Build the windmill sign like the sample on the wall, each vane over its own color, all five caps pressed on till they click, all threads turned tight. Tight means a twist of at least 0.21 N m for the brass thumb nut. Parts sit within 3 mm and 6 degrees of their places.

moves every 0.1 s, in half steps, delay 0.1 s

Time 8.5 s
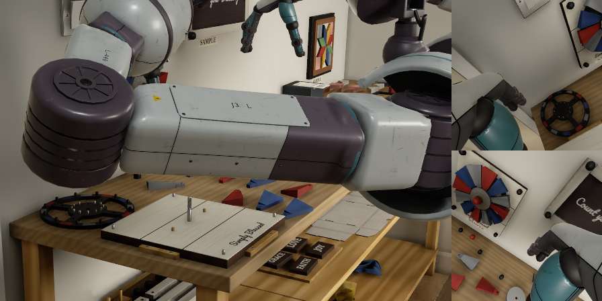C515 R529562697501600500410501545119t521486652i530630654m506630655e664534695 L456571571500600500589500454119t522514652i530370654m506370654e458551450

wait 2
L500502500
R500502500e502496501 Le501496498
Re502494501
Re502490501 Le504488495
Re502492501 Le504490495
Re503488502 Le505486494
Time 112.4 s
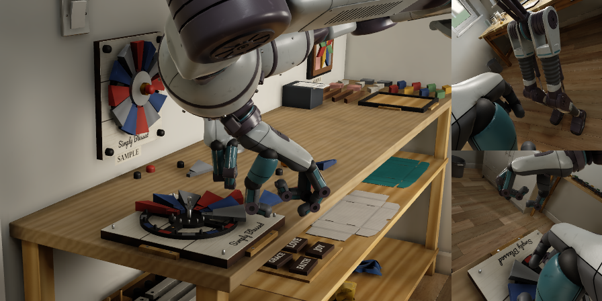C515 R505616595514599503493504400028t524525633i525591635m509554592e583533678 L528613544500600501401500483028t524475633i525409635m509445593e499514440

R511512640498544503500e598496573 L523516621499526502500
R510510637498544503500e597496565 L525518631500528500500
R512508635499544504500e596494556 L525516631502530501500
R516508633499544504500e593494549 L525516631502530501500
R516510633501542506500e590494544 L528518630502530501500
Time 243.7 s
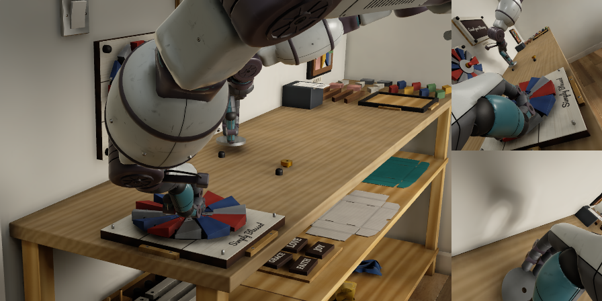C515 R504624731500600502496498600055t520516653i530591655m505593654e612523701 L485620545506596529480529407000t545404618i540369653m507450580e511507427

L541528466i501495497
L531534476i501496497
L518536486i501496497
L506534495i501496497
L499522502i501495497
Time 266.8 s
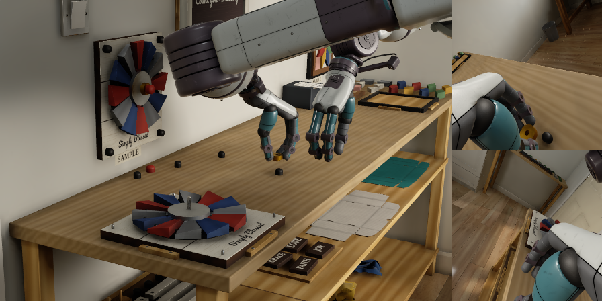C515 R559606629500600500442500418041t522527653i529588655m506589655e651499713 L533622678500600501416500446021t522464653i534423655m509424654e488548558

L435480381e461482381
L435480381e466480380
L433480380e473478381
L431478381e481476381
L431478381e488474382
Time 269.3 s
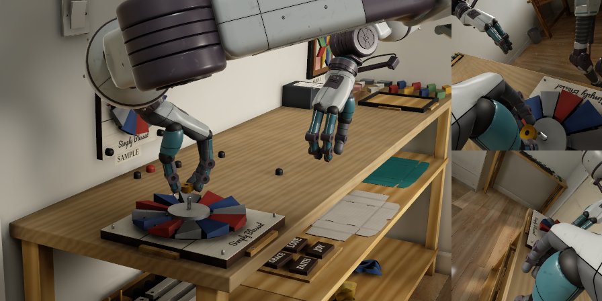C515 R559606629500600500442500418041t522527653i529588655m506589655e651499713 L484612585500600500416500446021t522464653i534423655m509424654e483529469

hold
L501502498
hold
hold
hold
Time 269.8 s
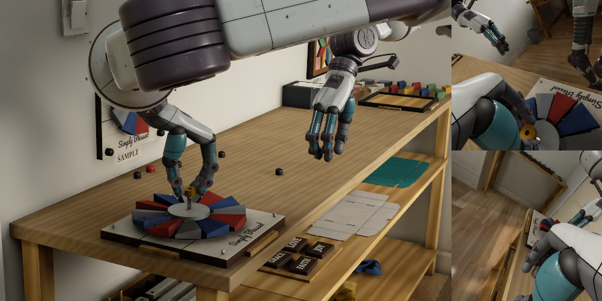C515 R559606629500600500442500418041t522527653i529588655m506589655e651499713 L485613583500600500416500446021t522464653i534423655m509424654e484529467

L501502498
L498504499
L498506499
L500504500
L502506501
L500506500
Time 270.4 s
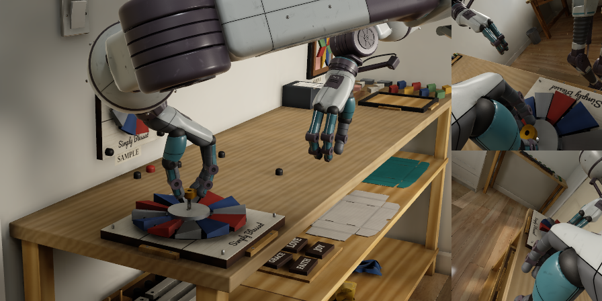C515 R559606629500600500442500418041t522527653i529588655m506589655e651499713 L485614582500600500416500447021t522464653i534423655m509424654e484529467

hold
L500502500
hold
hold
L500510500
L500520500
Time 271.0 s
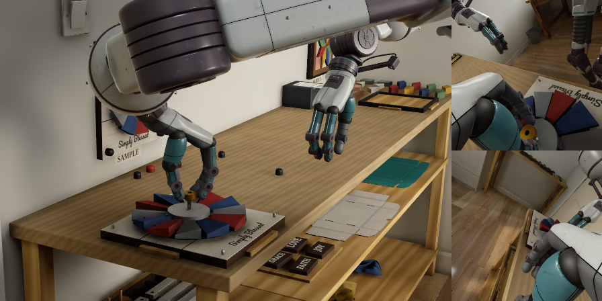C515 R559606629500600500442500418041t522527653i529588655m506589655e651499713 L485615582500600500416500447021t522464653i534423655m509424654e484529468

L500524500
L500518500500504500500
L500510500500532500500
L503504500500562500500e480512558
L503504500498580499500
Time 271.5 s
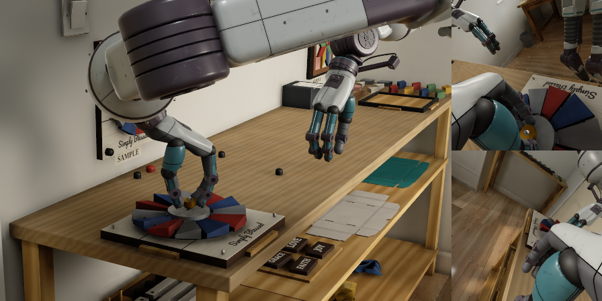C515 R559606628500600500442500418041t522527653i529588655m506589655e651499713 L485619582500600501409500459020t522464653i534423655m509424654e484532470

L502502501498584499500
L503504500497584500500e480512578
L503502500497578500500
L503502500497552500500
hold
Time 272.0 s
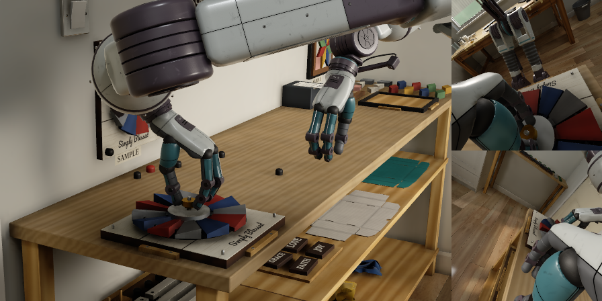C515 R559606629500600500442500418041t522527653i529588655m506589655e651499713 L485619582501600501403500526020t522465653i534423655m509425654e479534488

hold
hold
Lt499494498i500503499m500502499
Lt500499500i500499500m500501500
Lt500501500m500499500
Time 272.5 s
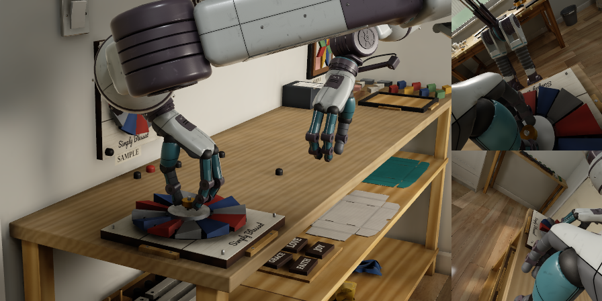C515 R559606629500600500442500418041t522527653i529588655m506589655e651499713 L485619582500600500404500530021t523466653i534423654m509425654e478535490

hold
Li500499500m500498500
Lt501500500i500498500m500498500
Lt500504500i500495500m500494500
Lt500506500i500493500m500491500
hold
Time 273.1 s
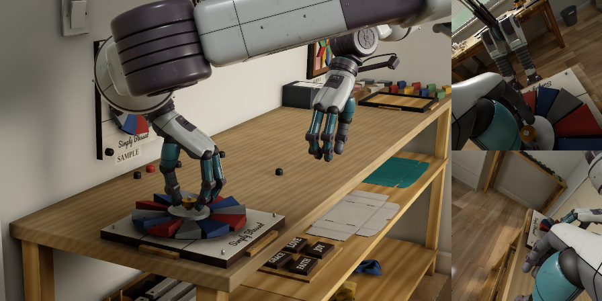C515 R559606629500600500442500418041t522527653i529588655m506589655e651499713 L485619582500600500405501530030t522469653i534419655m509420654e478535490

Lt499501500
Lt499498500
hold
L500490500t500498500
L500474500
L503464500499492494500
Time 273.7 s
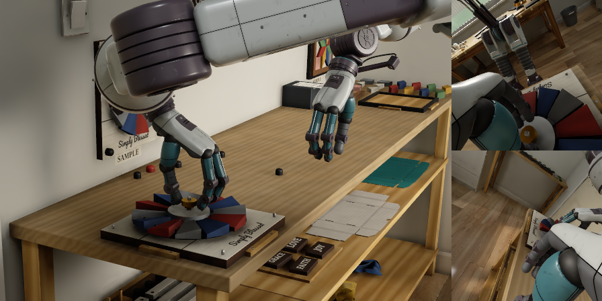C515 R559606629500600500442500418041t522527653i529588655m506589655e651499713 L485618582500600500405500530036t521470653i534414655m509414654e478535490

L508468499496476482500
L514478498495462471500e505502481
L517488498497452462500e508506471
L515494497498452463500
L512498494500460470500
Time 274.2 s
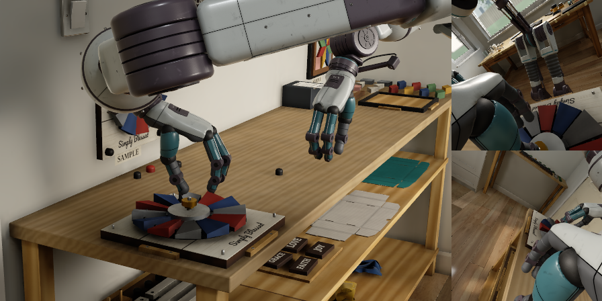C515 R559606629500600500442500418041t522527653i529588655m506589655e651499713 L489611582521598499402521502035t522470653i534414655m509414654e479534486

L508498496502474481500
L504498498502488491500
hold
hold
hold
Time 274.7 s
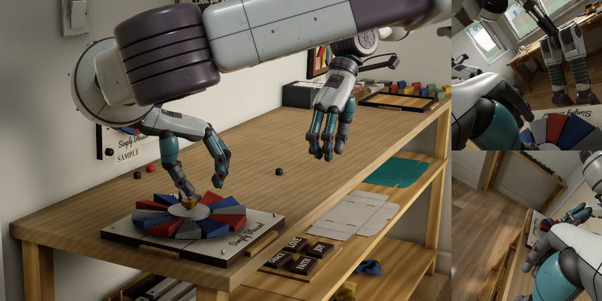C515 R559606629500600500442500418041t522527653i529588655m506589655e651499713 L491610581532595504406532487035t522470653i534414655m509414654e481536480

hold
hold
L503500500
L503502500
hold
hold
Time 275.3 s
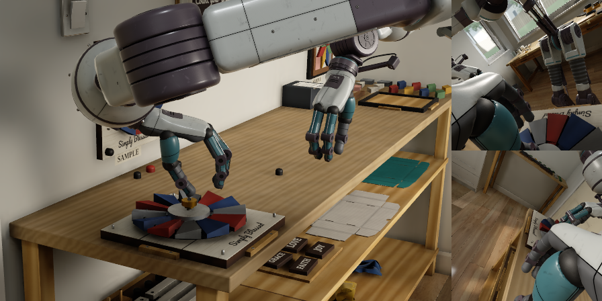C515 R559606629500600500442500418041t522527653i529588655m506589655e651499713 L492611581532595504406532488035t522470653i534414655m509414654e481536480

hold
Lt505498500i500495501m500499501
Lt534483497i502472500m500483505
Lt558459483i503440489m500452504
Lt557437462i503429475m498416484
Lt526427448i501444471m497421471
Lt493440454i500468476m497450470
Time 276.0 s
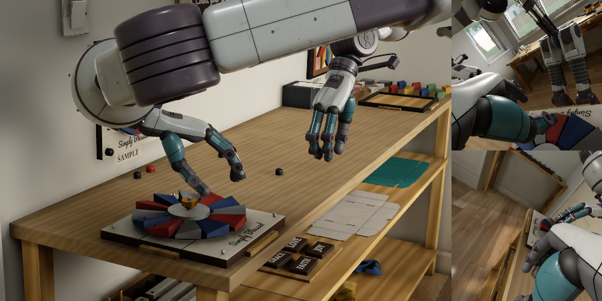C515 R559606629500600500442500418041t522527653i529588655m506589655e651499713 L491611581532595504406532488053t580433638i537357646m509363658e481536480

Lt484465473i500486487m499481483
Lt490489493i499499499m499496495
L500500500t497508507i492527522m499526518
Lt492527516i487568536m499584524
Lt477542514i491599526m501620485
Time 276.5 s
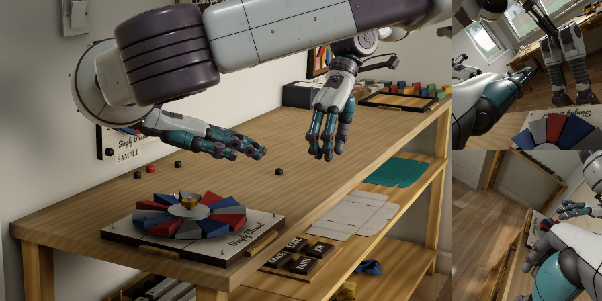C515 R559606629500600500442500418041t522527653i529588655m506589655e651499713 L491611581532595504406532488031t578377596i535332630m506320634e481536480

Lt457550501i497581509m503597449
Lt452549497i502550496m502545448
Lt454549495m501510475
Lt457549489i500509498m501503491
Lt461547488m500501494
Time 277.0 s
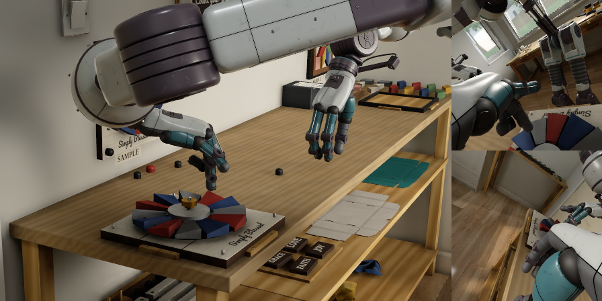C515 R559606629500600500442500418041t522527653i529588655m506589655e651499713 L491611581532595504406532488000t573396613i525430657m508445599e481536480

Lt465543491i499501499m500500496
Lt481525496i496470501m499496518
Lt490518511i497433491m497465553
Lt509514510i504410470m497402552
Lt518499491i511425462m497379515
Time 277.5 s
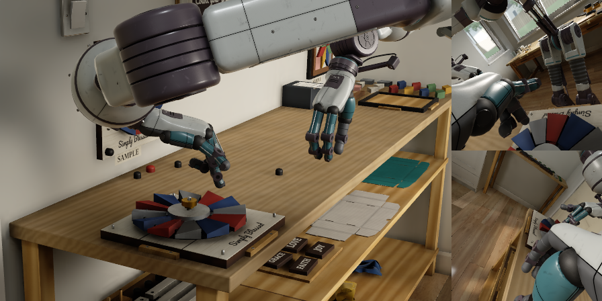C515 R559606629500600500442500418041t522527653i529588655m506589655e651499713 L491611581532595504406532488000t571393614i520399658m507441620e481536480

Lt507474471i509458469m501403476
Lt497474476i508484485
Lt496489490i506496496m502489490
Lt496502504i506507507m501529520
Lt491512514i506517516m500598523
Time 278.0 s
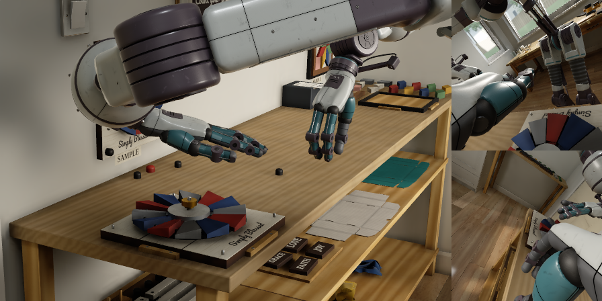C515 R559606629500600500442500418041t522527653i529588655m506589655e651499713 L491611581532595504406532488039t579378595i533324622m506313628e481536480

Lt479519518i504529522m501630475
Lt471522515i503524517m501597429
Lt477511506i502513508
Lt486506503i500511505
Lt496503501i500508503m500500492
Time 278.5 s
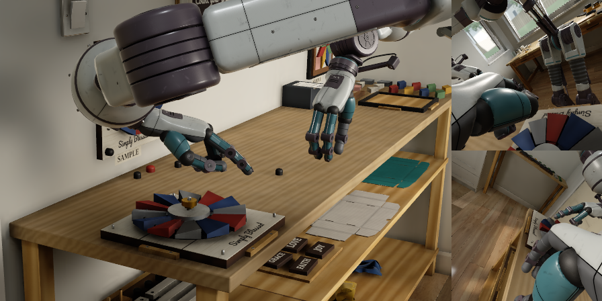C515 R559606629500600500442500418041t522527653i529588655m506589655e651499713 L491611581532595504406532488000t549401616i540355646m507451588e481536480

Lt499503501i500507503m500500497
Lt503502501i500501500m501500500
Lt511495499i500490495m500503518
Lt522485493i499473483m499474563
Lt524477483i498468478m498406570
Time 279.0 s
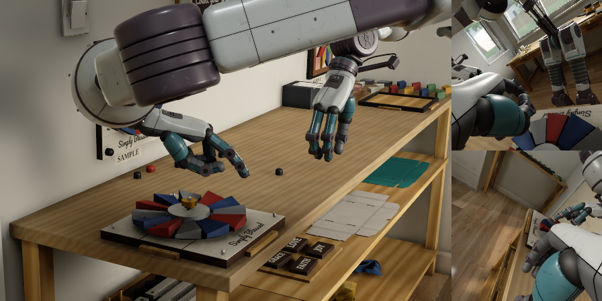C515 R559606629500600500442500418041t522527653i529588655m506589655e651499713 L491611581532595504406532488000t549403618i540360648m508452585e481536480

Lt517475475i497477482m499363525
Lt509483478m500394487
Lt500490487i500494493
Lt499497496i499500500m500492493
Lt502510508i492526521m499523514
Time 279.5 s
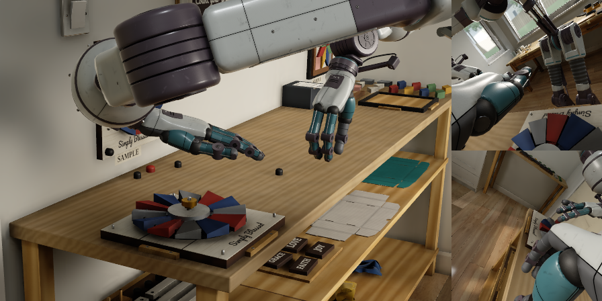C515 R559606629500600500442500418041t522527653i529588655m506589655e651499713 L492611581532595504406532488030t575373591i537327624m506320635e481536480

Lt495527517i487568535m499582518
Lt482544517i491598527m501617479
Lt465553504i497585508m503593445
Lt464546496i501549496m502542448
Lt477529493i501516496
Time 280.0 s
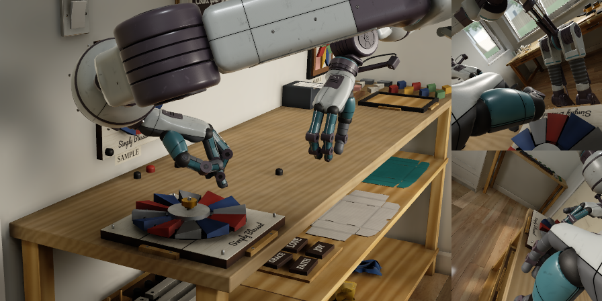C515 R559606629500600500442500418041t522527653i529588655m506589655e651499713 L491611581532595504406532488000t556414608i525422658m507437621e481536480

Lt488512497i500502499m501502492
Lt487509497m500501495
L500506500t488506495i498491501m500500496
L498520499501500498500t487509498
L496530499t488507496i498489501
